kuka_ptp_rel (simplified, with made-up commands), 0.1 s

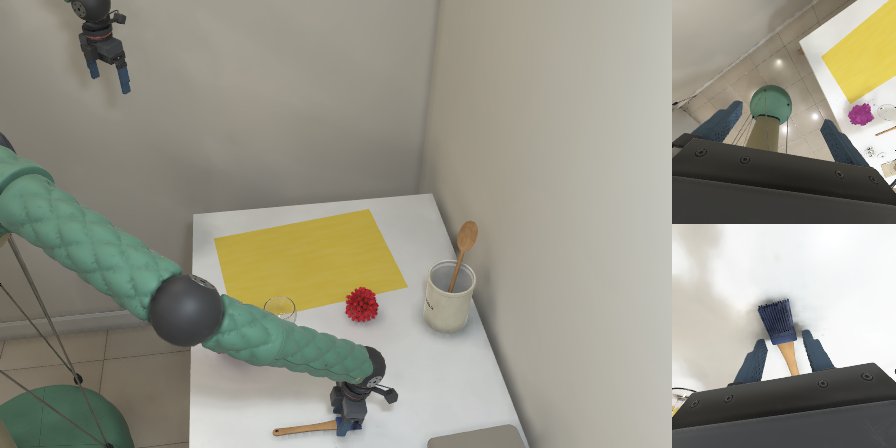R joints -6 87 -43 74 111 -56 19, 370 -907 22, -18 18 -97, -71 -70 0, 50. L joints 140 15 -128 125 -53 52 -101, 541 -44 537, 0 0 -100, 0 -100 0, 110. Torso joints 858. Camera -340 -1418 1446, 59 44 -67, 60 -80 1

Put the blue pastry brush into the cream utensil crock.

R: PTP_REL {A1 -0.07, A2 -0.06, A3 0.01, A4 0.02, A5 -0.05, A6 0.09, A7 0.04}
